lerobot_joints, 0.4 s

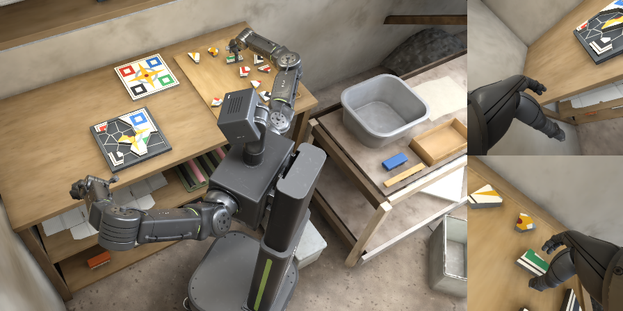R joints 104 81 -121 61 80 -43 34, 479 -700 39, 0 0 -100, 71 -70 0, 57, tips 13 4 105, 20 72 105, 6 74 105, -9 34 56, -18 33 50. L joints -33 134 16 116 78 -25 57, 519 268 111, 0 -1 -100, -98 18 0, 79, tips 13 7 104, 20 -85 106, 5 -85 105, -8 -34 55, -18 -33 50. Torso joints 637. Base. Camera -242 790 1492, 25 -54 -80, -87 -48 6
{"right_j1.pos": 104.3, "right_j2.pos": 81.0, "right_j3.pos": -120.9, "right_j4.pos": 61.3, "right_j5.pos": 80.4, "right_j6.pos": -43.2, "right_j7.pos": 33.8, "right_grip.pos": 70, "right_thumb_x.pos": 12.6, "right_thumb_y.pos": 3.5, "right_thumb_z.pos": 104.7, "right_index_x.pos": 20.2, "right_index_y.pos": 71.8, "right_index_z.pos": 105.1, "right_middle_x.pos": 5.7, "right_middle_y.pos": 73.8, "right_middle_z.pos": 105.0, "right_ring_x.pos": -8.6, "right_ring_y.pos": 33.8, "right_ring_z.pos": 55.8, "right_little_x.pos": -18.1, "right_little_y.pos": 32.7, "right_little_z.pos": 50.1, "left_j1.pos": -32.7, "left_j2.pos": 133.8, "left_j3.pos": 15.7, "left_j4.pos": 116.4, "left_j5.pos": 78.3, "left_j6.pos": -25.4, "left_j7.pos": 57.3, "left_grip.pos": 98, "left_thumb_x.pos": 13.0, "left_thumb_y.pos": 6.9, "left_thumb_z.pos": 104.4, "left_index_x.pos": 19.7, "left_index_y.pos": -84.7, "left_index_z.pos": 105.6, "left_middle_x.pos": 5.5, "left_middle_y.pos": -84.9, "left_middle_z.pos": 105.4, "left_ring_x.pos": -8.2, "left_ring_y.pos": -33.9, "left_ring_z.pos": 55.5, "left_little_x.pos": -17.6, "left_little_y.pos": -33.3, "left_little_z.pos": 50.0, "t1.pos": 636.8, "forward.pos": 0.0, "left.pos": 0.0, "turn_left.pos": 0.0}

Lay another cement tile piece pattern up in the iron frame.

{"right_j1.pos": 103.7, "right_j2.pos": 80.7, "right_j3.pos": -121.2, "right_j4.pos": 61.3, "right_j5.pos": 79.9, "right_j6.pos": -42.7, "right_j7.pos": 34.5, "right_grip.pos": 54, "right_thumb_x.pos": 12.6, "right_thumb_y.pos": 9.7, "right_thumb_z.pos": 104.7, "right_index_x.pos": 20.2, "right_index_y.pos": 63.3, "right_index_z.pos": 105.1, "right_middle_x.pos": 5.7, "right_middle_y.pos": 66.0, "right_middle_z.pos": 105.0, "right_ring_x.pos": -8.7, "right_ring_y.pos": 33.6, "right_ring_z.pos": 55.0, "right_little_x.pos": -17.5, "right_little_y.pos": 32.7, "right_little_z.pos": 49.4, "left_j1.pos": -32.7, "left_j2.pos": 133.8, "left_j3.pos": 15.7, "left_j4.pos": 116.4, "left_j5.pos": 78.4, "left_j6.pos": -25.4, "left_j7.pos": 57.2, "left_grip.pos": 98, "left_thumb_x.pos": 12.9, "left_thumb_y.pos": 7.4, "left_thumb_z.pos": 104.3, "left_index_x.pos": 19.6, "left_index_y.pos": -83.8, "left_index_z.pos": 105.6, "left_middle_x.pos": 5.5, "left_middle_y.pos": -84.7, "left_middle_z.pos": 105.4, "left_ring_x.pos": -8.2, "left_ring_y.pos": -33.9, "left_ring_z.pos": 55.8, "left_little_x.pos": -18.2, "left_little_y.pos": -33.4, "left_little_z.pos": 49.3, "t1.pos": 636.8, "forward.pos": 0.0, "left.pos": 0.1, "turn_left.pos": 0.0}
